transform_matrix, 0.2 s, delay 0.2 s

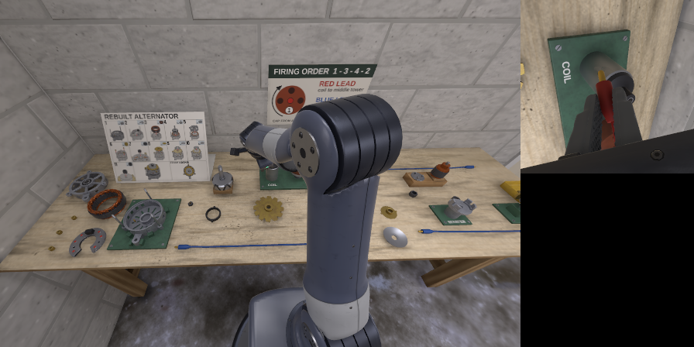R 575 110 151, 47 -17 -86, 86 31 41, 14. Base. Head -2 46. Camera 21 151 663, 69 -3 -72, -4 -100 0
matrix: -0.195 0.859 0.474 0.575 0.936 0.307 -0.170 0.110 -0.291 0.411 -0.864 0.151; gripper: 0.014
base: 0.000 0.000 0.000
head: -0.039 0.802

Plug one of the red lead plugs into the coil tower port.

matrix: -0.394 0.615 0.683 0.606 0.690 0.689 -0.222 0.117 -0.607 0.384 -0.695 0.181; gripper: 0.001
